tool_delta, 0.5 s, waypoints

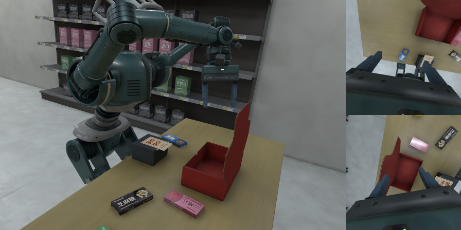R 170 213 734, 10 97 -22, -99 9 -5, 80. L 195 174 1040, 0 100 0, -48 0 -88, 110. Base. Camera 534, 3 34 94, 100 -9 0

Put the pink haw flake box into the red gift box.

R546584640502486437500 L500500500
